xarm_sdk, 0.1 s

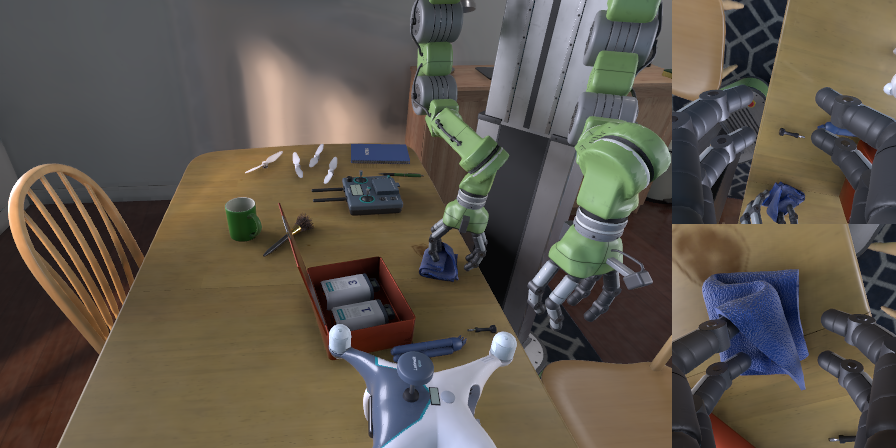R 269 50 44, 5 -8 -100, -46 88 -10, 56, tips 19 -36 146, 18 36 147, -18 36 147, -18 -36 146. L 426 343 185, 0 0 -100, 90 -43 0, 45, tips 18 31 146, 18 -31 147, -18 -31 147, -18 31 146. Camera 1032 475 672, -57 -62 -54, -74 68 0
right.set_servo_cartesian([268.7, 50.2, 43.7, -174.4, 0.2, -152.2])
right.set_gripper_position(376)
right.move_thumb(18.6, -36.2, 146.1)
right.move_index(18.4, 35.6, 146.5)
right.move_middle(-18.4, 35.7, 146.5)
right.move_ring(-18.4, -35.8, 146.5)
left.set_servo_cartesian([426.3, 343.3, 185.0, -179.9, 0.0, 64.8])
left.set_gripper_position(306)
left.move_thumb(18.2, 30.6, 146.4)
left.move_index(18.4, -30.8, 146.5)
left.move_middle(-18.4, -31.0, 146.6)
left.move_ring(-18.4, 31.1, 146.3)

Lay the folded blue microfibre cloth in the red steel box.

right.set_servo_cartesian([268.0, 52.0, 43.8, -174.4, 0.2, -152.2])
right.set_gripper_position(421)
right.move_thumb(18.6, -39.5, 146.2)
right.move_index(18.4, 39.1, 146.5)
right.move_middle(-18.4, 39.2, 146.5)
right.move_ring(-18.4, -39.2, 146.5)
left.set_gripper_position(307)
left.move_thumb(18.2, 30.8, 146.4)
left.move_index(18.4, -30.9, 146.5)
left.move_middle(-18.4, -31.4, 146.6)
left.move_ring(-18.4, 30.7, 146.4)
